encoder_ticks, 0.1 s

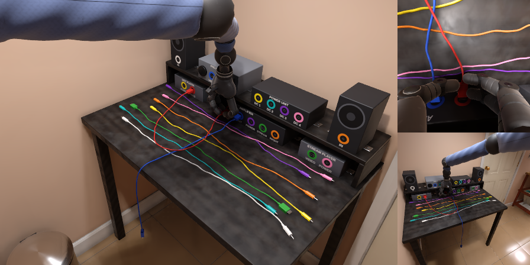R joints 67 69 -92 58 -60 4 51, 694 -887 32, 9 -3 -100, 86 50 6, 9, tips 0 -20 159, 15 7 161, -15 16 159. Torso joints 833. Base. Camera -411 -650 775, 80 -10 -60, -12 -99 1
2815,2833,996,2708,1365,2097,2623,9,0,-20,159,15,7,161,-15,16,159,833,0,0,2048

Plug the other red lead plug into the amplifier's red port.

2816,2827,995,2692,1364,2103,2616,0,0,-2,149,15,-7,152,-15,3,153,833,0,0,2048
